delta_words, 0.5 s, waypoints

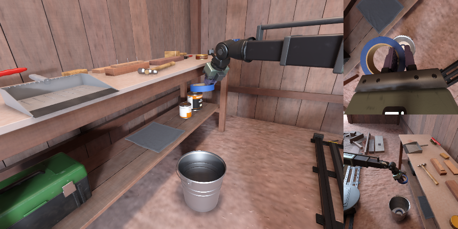R 171 194 826, -23 81 54, 93 1 38, 20. Camera 923, -2 39 92, 100 6 0

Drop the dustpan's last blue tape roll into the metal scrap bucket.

R down 127 tipaway 1 tipleft 1 close 19
